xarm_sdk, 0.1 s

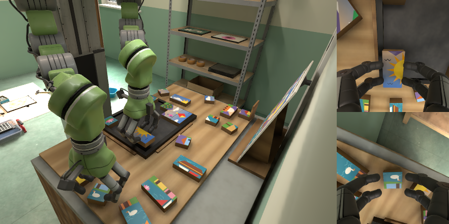R 558 -366 888, 0 0 -100, -91 -42 0, 48, tips 18 -32 131, 18 32 130, -18 32 130, -18 -32 130. L 500 -165 903, 0 0 -100, 0 100 0, 38, tips 18 27 131, 18 -26 130, -18 -26 130, -18 27 130. Base. Camera 858 -512 1323, -49 68 -55, 79 61 5
right.set_servo_cartesian([558.2, -366.3, 888.3, 179.9, 0.0, -65.2])
right.set_gripper_position(323)
right.move_thumb(18.4, -31.9, 130.6)
right.move_index(18.4, 31.9, 130.4)
right.move_middle(-18.4, 31.9, 130.4)
right.move_ring(-18.4, -31.9, 130.5)
left.set_servo_cartesian([499.5, -165.0, 903.3, -179.9, -0.2, 179.8])
left.set_gripper_position(254)
left.move_thumb(18.4, 27.4, 130.5)
left.move_index(18.4, -26.2, 130.2)
left.move_middle(-18.4, -26.4, 130.2)
left.move_ring(-18.4, 26.6, 130.2)
base.move(0.0, 0.0, 0.0)

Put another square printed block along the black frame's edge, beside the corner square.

right.set_servo_cartesian([558.4, -366.5, 887.2, 179.9, 0.0, -65.2])
right.set_gripper_position(325)
right.move_thumb(18.4, -32.1, 130.6)
right.move_index(18.4, 31.2, 130.4)
right.move_middle(-18.4, 32.1, 130.4)
right.move_ring(-18.4, -32.1, 130.5)
left.set_servo_cartesian([499.8, -164.8, 902.9, -179.9, -0.2, 179.8])
left.set_gripper_position(153)
left.move_thumb(18.4, 22.4, 128.5)
left.move_index(18.4, -18.3, 127.3)
left.move_middle(-18.4, -18.4, 127.3)
left.move_ring(-18.4, 18.6, 127.2)
base.move(0.1, 0.0, 0.0)
